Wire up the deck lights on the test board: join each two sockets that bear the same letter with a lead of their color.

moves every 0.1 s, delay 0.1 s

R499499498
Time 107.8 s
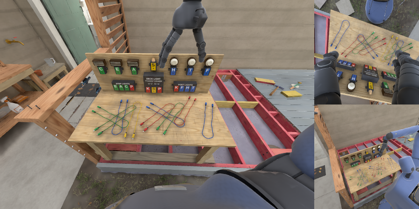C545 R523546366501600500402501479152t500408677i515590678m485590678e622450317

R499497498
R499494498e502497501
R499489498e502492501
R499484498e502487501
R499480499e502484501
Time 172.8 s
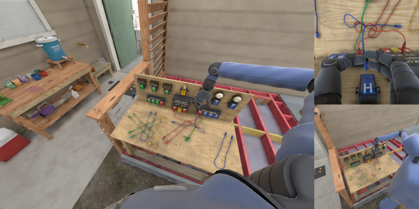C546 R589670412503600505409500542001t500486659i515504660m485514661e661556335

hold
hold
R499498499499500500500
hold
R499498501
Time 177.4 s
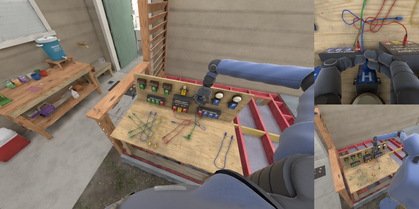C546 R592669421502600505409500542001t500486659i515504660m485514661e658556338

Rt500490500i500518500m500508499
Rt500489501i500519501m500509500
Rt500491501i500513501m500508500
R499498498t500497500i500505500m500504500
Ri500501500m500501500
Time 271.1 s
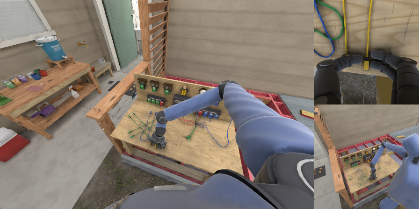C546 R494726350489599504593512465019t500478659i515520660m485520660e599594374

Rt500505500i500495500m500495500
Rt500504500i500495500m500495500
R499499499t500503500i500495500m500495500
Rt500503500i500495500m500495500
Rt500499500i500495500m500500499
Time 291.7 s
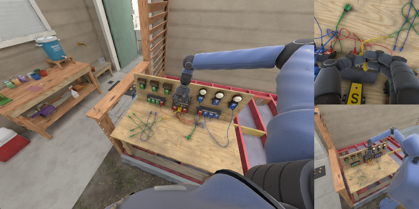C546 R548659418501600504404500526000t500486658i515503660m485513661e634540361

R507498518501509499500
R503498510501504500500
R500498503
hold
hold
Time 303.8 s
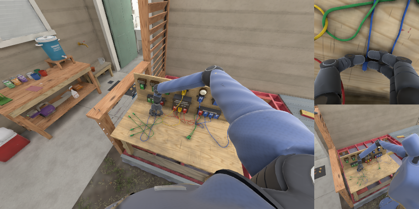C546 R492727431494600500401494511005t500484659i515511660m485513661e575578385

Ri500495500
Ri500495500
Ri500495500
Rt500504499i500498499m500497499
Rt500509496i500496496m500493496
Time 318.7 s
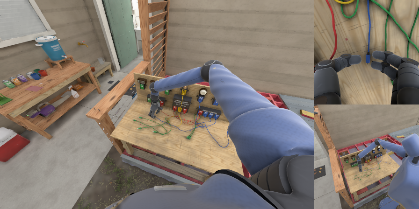C546 R492719425501600499436500423025t500475658i515523660m485522660e572571386

R499507495500500501500
R499511495
R499514496
R499513498
R499509499
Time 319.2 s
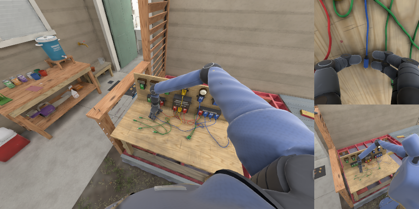C546 R492726424501600499436500423025t500475658i515523660m485522660e571575386

R499505499t500501501
R499502498
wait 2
Rm500501500
hold
Rt500504500i500495500m500495500
Rm500495500
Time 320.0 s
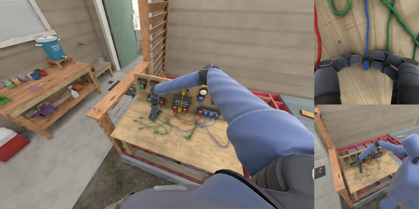C546 R491727424501600500436500423024t500476658i515523660m485522660e571576386

Rt500504500
Rt500503500i500495500m500495500
Rm500496500
Rt500503501i500496501m500496501
Rt500503501i500496501m500496501
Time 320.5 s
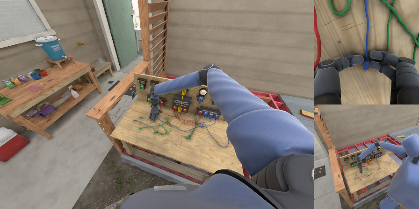C546 R491727424501600499436500423012t500481658i515516659m485515660e571576386

Rt500503501i500496501m500496501
Rt500498500i500495500m500501500
R500501499i500495500
Ri500495500
Ri500495500m500501500
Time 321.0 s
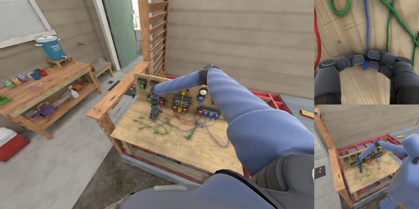C546 R491727424500600499436500423008t500481658i515509660m485514660e571577386

Ri500495500
Ri500495500
Rt500501500i500501500
Rt500506498i500498498m500496498
Rt500511495i500494496m500492496
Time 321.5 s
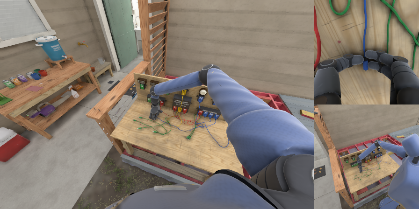C546 R491727424500600499436500423006t500482658i515506659m485515660e571577386

Rt500514493i500491494m500489495
Rt500512494i500491495
Ri500491495
hold
Rm500489495
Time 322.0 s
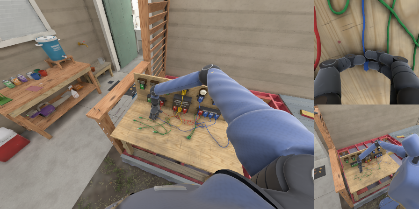C546 R491727424500600499436500423002t500485657i515504659m485514659e571577386

Rt500511494
R499497497500501500500
R499492495
R499483492501502500500t500510495i500492496m500489496e505490501
R501473486501503500500t500507497i500494497m500491497
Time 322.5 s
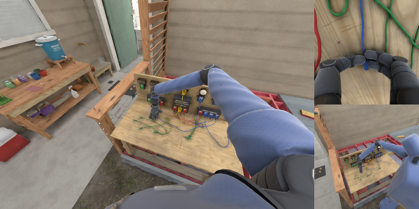C546 R491723422500600500434500425001t500485657i515504659m485514660e573574385

R508465479500506500500m500491496
R519461471499510500500t500509496i500493496m500490495
R531462465499513500500t500510495i500492496m500489495e547480491
R540467464500514500500t500512494i500491495m500488494e552483487
R546472464500514500500i500490494m500487493e555485483
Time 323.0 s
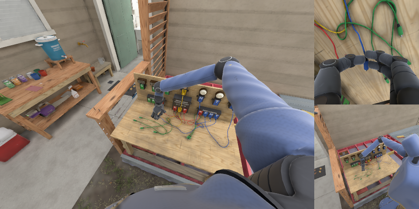C546 R503706408500600501422501437001t500485658i515504660m485514661e594564382

R550475466499515500500t500512493
R552478467499515500500
R554478468499515500500
R554479470499514500500e557490468
R555479471499514500500e557488464
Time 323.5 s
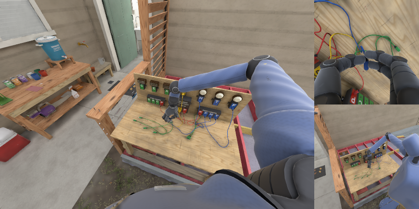C546 R531693391499600502408500461001t500486658i515504659m485514661e625557367

R556479472500515499500e555489461
R555479474500515499500e555491457
R556481476499514500500e554493452
R558480479500514500500e553492448
R559481482500514499500e549495445
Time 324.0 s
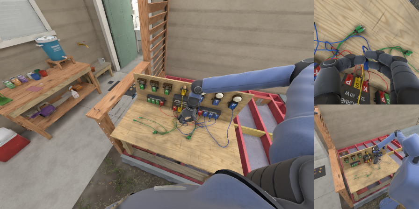C546 R562682379499600503401500487001t500486658i515504659m485514661e655551343

R559480486500515499500e544496444
R561481492500515499500t500511494i500491495m500488494e541498442
R561482498500514500500t500509496i500493496m500490495e536501443
R560483507500514499500t500510494i500492495m500488494e528500450
R558485518500515499500t500512493i500490494e520501461
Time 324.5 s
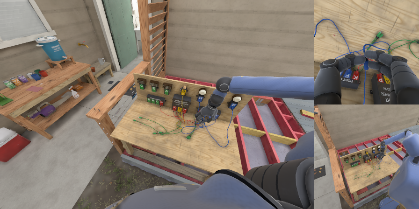C545 R594674377500600504401499514001t500485658i515504660m485514661e675551313

R553488527500514499500m500487493e511500476
R547491537501514499500
R537494541501512499500
R526497538500509499500
R517497531501506498500
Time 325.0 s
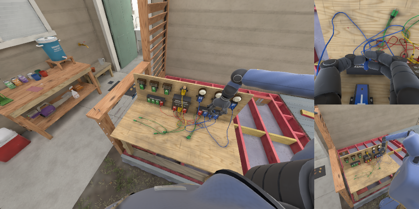C545 R617671395501600504407499536001t500486658i515504660m485514661e676551309

R509497521
R504498511501501499500
R500498503t500510495i500492496m500489495
R499498500t500509496i500493496m500490495
hold
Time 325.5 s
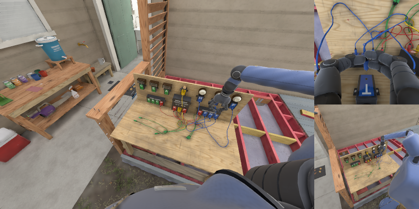C545 R620670402502600504408500539001t500485658i515504660m485514661e675550312

hold
hold
hold
R498498498
hold
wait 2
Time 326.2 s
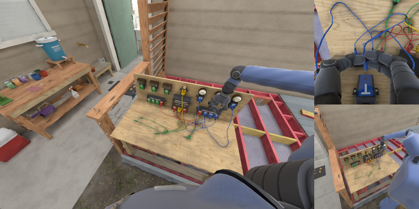C546 R620670402502600504408500539001t500485658i515504660m485514661e675550312

R499498500
R500498502
R501498503
R501498504501501500500
R501498504
R501498503
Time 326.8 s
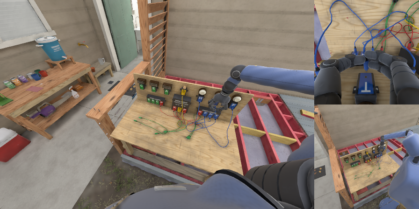C546 R621670404502600505408500539001t500485658i515504660m485514661e674550313

R501497503
R501497504
R501498504
R501498503
R501498503
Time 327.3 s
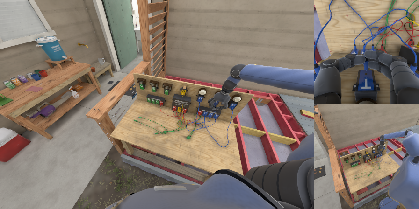C546 R622670406502600505408500539001t500485658i515504660m485514661e674550314

R501498503
R501498503
R501498503e497497504
R500498504
R500497504
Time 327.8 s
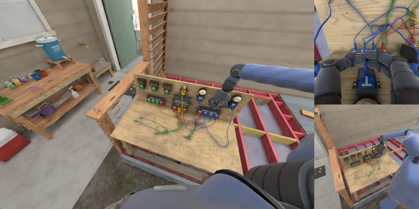C546 R623670409502600505408500539001t500485658i515504660m485514661e673549316

R501497505t500511494i500492494m500488494
R501498506t500512494i500491494
R501499505t500513492i500490493m500486493
R501498506
R501498506t500513493
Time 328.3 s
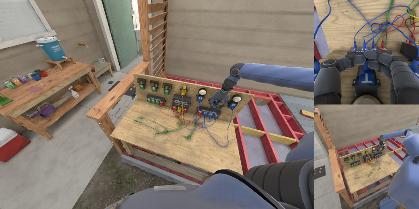C545 R624670411502600505408500539001t500486658i515504660m485514661e672549318

R501498507
R502498508
R499499499
hold
hold
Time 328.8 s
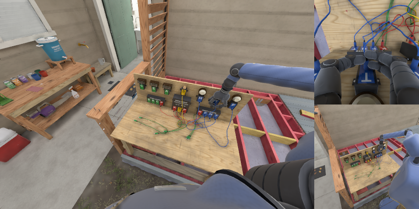C545 R624670411502600505408500540001t500486658i515504660m485514661e672549317

hold
hold
hold
R499498499500500500500
hold
hold
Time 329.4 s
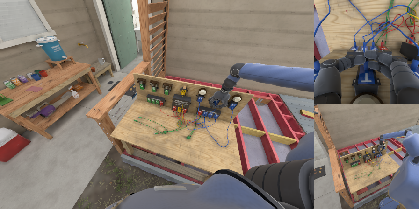C545 R624670411502600506408500540001t500486658i515504660m485514661e673549317

hold
R499498498
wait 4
R499498499t500511494i500492495m500488494
R499499500t500503497i500503497m500496496
Rt500493500i500514499m500505498
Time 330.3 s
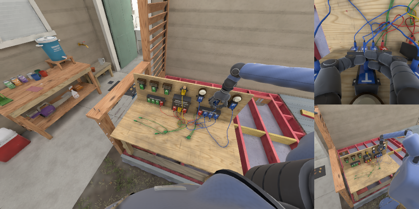C546 R624670410502600505408500540001t500486658i515504660m485514661e673549317

R499498499t500490501m500508499
Rt500490502i500517501m500509500
Rt500494501i500510501m500506500
Rt500498500i500506501m500502500
Ri500501500
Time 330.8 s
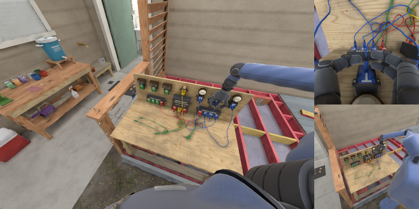C546 R624670410502600505408500540025t500475659i515523660m485523660e673549317

hold
hold
R498494495
R495491491500498500500
R490489483500493500500
R485489476500487500500
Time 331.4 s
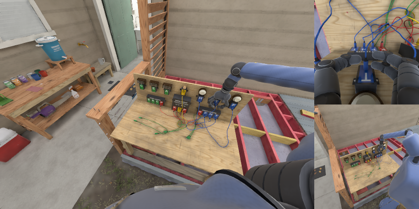C546 R622667407502600506406500535025t500475658i515523660m485523660e674549314

R479491469500478500500
R473495465499470500500
R469499465499466500500
R468502467499466500500
R467505468499466500500e500500500
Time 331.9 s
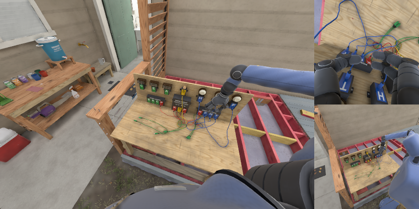C545 R606666389499600505403500477025t500475658i515523660m485523660e677550309

R465506470499465500500e497498504
R464507472499465500500
R463509473499466500500
R464510475499467500500
R463512476500466500500
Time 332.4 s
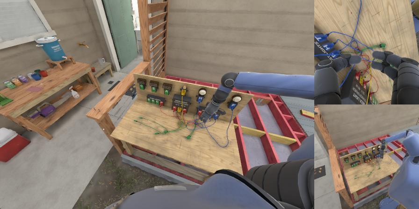C545 R589671376498600502431500427025t500475658i515523660m485523660e674551315

R464515477500466499500
R464517478500466499500
R466520480500466500500e483501527
R467523481500465500500
R470526483500466500500
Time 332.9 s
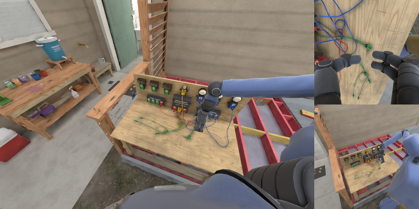C546 R571681366499600501489501401025t500475658i515523660m485523660e664551331

R472530484500466500500
R475534486500466500500
R479537488501466499500e479517524
R484539491501466500500e480516520
R487539493501468500500
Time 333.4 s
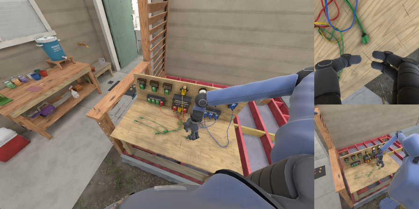C546 R558704359500600499556499417025t500475658i515523660m485523660e651560346

R492536495501474500500
R496529497501482500500
R498521498501489500500
R499513498501495501500
R499506499
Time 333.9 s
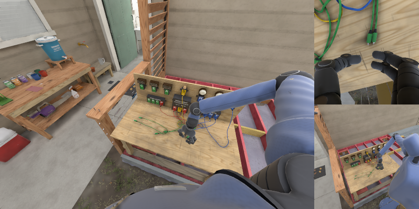C546 R557716358500600500575500433025t500475658i515523660m485523660e646568350

R500501499500500500500
hold
R499498499
R500498500
R501499501
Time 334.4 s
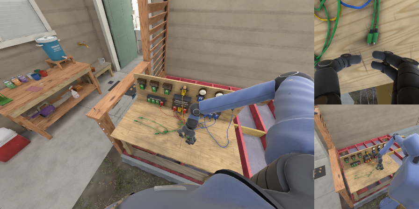C546 R557717358500600500575500433025t500475658i515523660m485523660e646568350

R504499502500501499500
R508500505499503498500
R512501509498504498500
R516502512497506497500e501496500
R518503514497507497500e499496501
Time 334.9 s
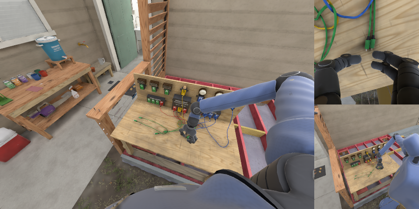C546 R562718362503600497570496429025t500475658i515523660m485523660e646567350

R518506514496506496500
R518509512496506496500
R513512509498505497500
R507513505499503499500
R502510502
